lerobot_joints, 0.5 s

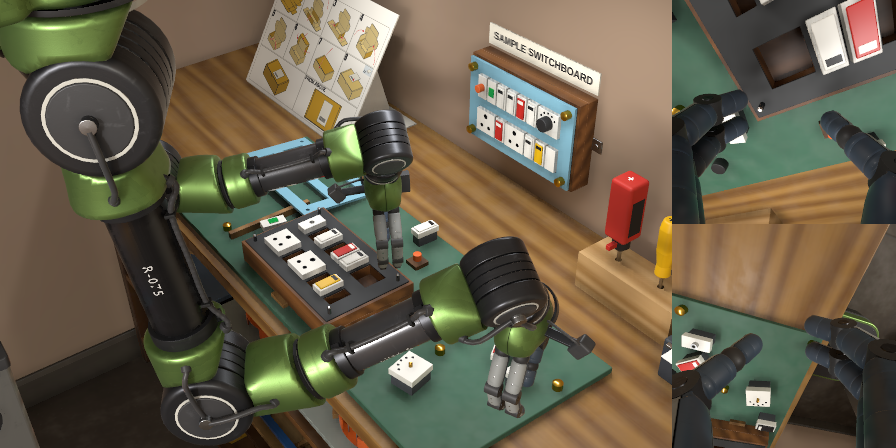R joints 31 1 116 31 -91 134, 460 -383 165, 0 0 -100, -92 -39 0, 33, tips 0 -26 145, 12 24 147, -12 24 146. L joints -31 19 84 -37 -100 -95, 543 10 108, -1 -8 -100, 48 87 -7, 57, tips 0 38 145, 12 -36 146, -12 -36 147. Torso joints 739. Base. Camera -122 -948 1006, 41 69 -59, 84 -55 -6
{"right_j1.pos": 31.1, "right_j2.pos": 0.9, "right_j3.pos": 116.3, "right_j4.pos": 31.3, "right_j5.pos": -90.8, "right_j6.pos": 134.1, "right_grip.pos": 26, "right_thumb_x.pos": 0.0, "right_thumb_y.pos": -26.0, "right_thumb_z.pos": 145.4, "right_index_x.pos": 11.5, "right_index_y.pos": 24.3, "right_index_z.pos": 146.5, "right_middle_x.pos": -11.5, "right_middle_y.pos": 24.2, "right_middle_z.pos": 146.2, "left_j1.pos": -30.7, "left_j2.pos": 18.7, "left_j3.pos": 84.0, "left_j4.pos": -36.6, "left_j5.pos": -99.9, "left_j6.pos": -95.0, "left_grip.pos": 45, "left_thumb_x.pos": 0.0, "left_thumb_y.pos": 38.2, "left_thumb_z.pos": 145.5, "left_index_x.pos": 11.5, "left_index_y.pos": -36.0, "left_index_z.pos": 146.5, "left_middle_x.pos": -11.5, "left_middle_y.pos": -36.2, "left_middle_z.pos": 146.7, "t1.pos": 739.2, "forward.pos": 0.0, "left.pos": 0.0, "turn_left.pos": 0.0}

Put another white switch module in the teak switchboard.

{"right_j1.pos": 31.0, "right_j2.pos": 0.9, "right_j3.pos": 116.4, "right_j4.pos": 31.2, "right_j5.pos": -90.8, "right_j6.pos": 134.1, "right_grip.pos": 26, "right_thumb_x.pos": 0.0, "right_thumb_y.pos": -25.9, "right_thumb_z.pos": 145.3, "right_index_x.pos": 11.5, "right_index_y.pos": 24.7, "right_index_z.pos": 146.5, "right_middle_x.pos": -11.5, "right_middle_y.pos": 23.7, "right_middle_z.pos": 146.2, "left_j1.pos": -41.7, "left_j2.pos": 33.2, "left_j3.pos": 56.9, "left_j4.pos": -39.0, "left_j5.pos": -82.4, "left_j6.pos": -99.4, "left_grip.pos": 45, "left_thumb_x.pos": 0.0, "left_thumb_y.pos": 37.8, "left_thumb_z.pos": 145.0, "left_index_x.pos": 11.5, "left_index_y.pos": -36.3, "left_index_z.pos": 146.5, "left_middle_x.pos": -11.5, "left_middle_y.pos": -36.9, "left_middle_z.pos": 146.7, "t1.pos": 739.2, "forward.pos": 0.2, "left.pos": 0.1, "turn_left.pos": 0.0}
